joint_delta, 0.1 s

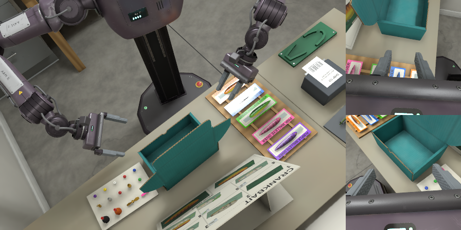R joints 38 93 -51 117 -36 30 -124, 449 -247 168, 29 73 -62, 93 -37 0, 110. L joints 32 61 -28 122 -71 0 -116, 446 133 162, 23 -63 -74, -94 -35 0, 44. Torso joints 761. Base. Camera 925 -81 1067, -47 2 -88, 36 92 -17

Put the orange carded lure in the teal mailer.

R499502499497502503498500 L503497498501498497502500 B503545490
